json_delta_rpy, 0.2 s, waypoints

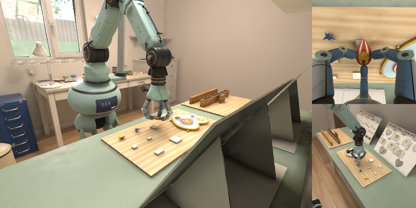R 503 -16 55, -1 1 -100, 50 87 0, 36, tips 0 -26 133, 22 13 132, -23 14 132. Base. Camera 946 -482 335, -66 68 -32, 71 70 1

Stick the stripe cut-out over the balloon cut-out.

{"arm": {"position": {"x": 20.8, "y": 36.8, "z": 7.3}, "rotation": {"roll": 0.0, "pitch": 0.1, "yaw": 0.1}, "grip": 0.15, "thumb": {"thumb_x": 0.0, "thumb_y": 2.9, "thumb_z": -1.6}, "index": {"index_x": -1.8, "index_y": -1.8, "index_z": -1.1}, "middle": {"middle_x": 2.9, "middle_y": -1.9, "middle_z": -0.9}}}
